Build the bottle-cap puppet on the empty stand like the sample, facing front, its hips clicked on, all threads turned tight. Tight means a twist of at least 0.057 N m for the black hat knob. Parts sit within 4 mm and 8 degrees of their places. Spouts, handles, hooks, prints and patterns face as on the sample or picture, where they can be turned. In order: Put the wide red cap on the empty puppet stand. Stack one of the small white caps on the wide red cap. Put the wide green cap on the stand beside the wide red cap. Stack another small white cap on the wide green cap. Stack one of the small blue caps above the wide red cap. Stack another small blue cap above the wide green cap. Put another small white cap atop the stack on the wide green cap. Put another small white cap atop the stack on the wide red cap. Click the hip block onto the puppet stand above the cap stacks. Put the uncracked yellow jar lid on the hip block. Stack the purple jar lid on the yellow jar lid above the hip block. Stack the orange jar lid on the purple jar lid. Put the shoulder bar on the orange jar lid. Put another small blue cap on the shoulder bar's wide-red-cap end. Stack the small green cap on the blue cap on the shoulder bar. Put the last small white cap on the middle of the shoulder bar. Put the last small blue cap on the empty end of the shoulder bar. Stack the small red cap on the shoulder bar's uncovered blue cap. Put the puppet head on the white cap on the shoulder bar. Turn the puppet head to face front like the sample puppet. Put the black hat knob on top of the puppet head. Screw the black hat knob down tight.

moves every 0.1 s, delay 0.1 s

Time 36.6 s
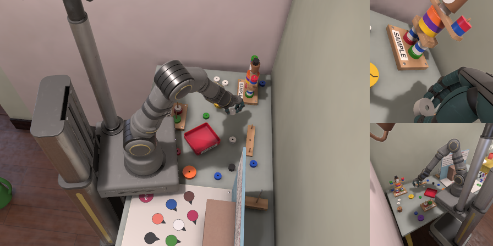C555 R547781459500600500591500541022t513521604i518557605m503556605e495675406

R460489491499523500500
R460489493500523501500
R460489494500523501500
R459489496500523501500
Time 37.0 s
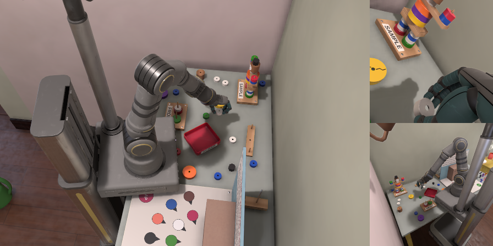C555 R535778456500600500598500518022t513521604i518557605m503556605e482670407

R459489497499523501500
R459489499500523501500
R459489501500523501500
R458488503500523501500
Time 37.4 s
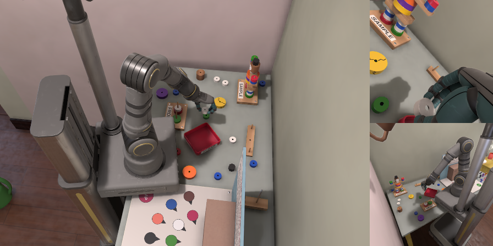C555 R519774455500600501599500486022t513521604i518557605m503556605e472669407

R457488505500523501500
R457489506500523501500
R458490507500523500500
R460493508500522501500
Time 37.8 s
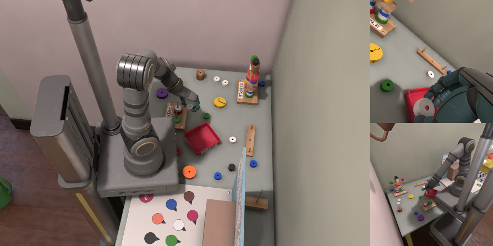C555 R504770456500600501591500460022t513521604i518557605m503556605e469668408

R467500507500519501500
R476508506500514501500
R487509503
hold
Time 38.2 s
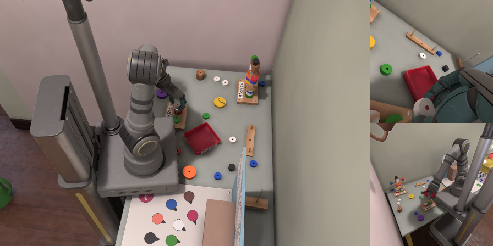C555 R492770459500600501581500441022t513521604i518557605m503556605e475670413

hold
hold
R501508499
R501517499499500501500
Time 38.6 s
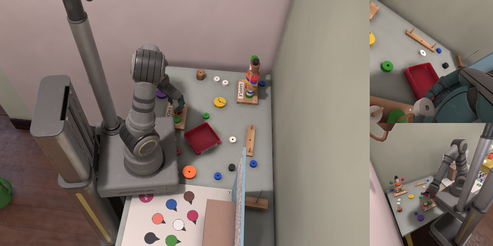C555 R491771459500600501580500440022t513521604i518557605m503556605e477671415

R501524498
R501524499499500501500
R501519499
R500516499
